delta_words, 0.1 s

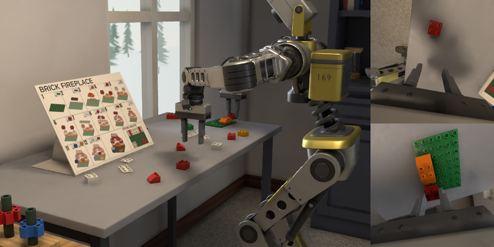R 213 438 2134, 0 100 0, -79 0 61, 30. L 26 406 1562, 0 100 0, -87 0 49, 50. Base. Camera 479, 0 22 98, 100 0 0

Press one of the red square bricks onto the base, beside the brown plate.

R down 3 near 1 tipaway 0 close 10 L right 0 B500500500
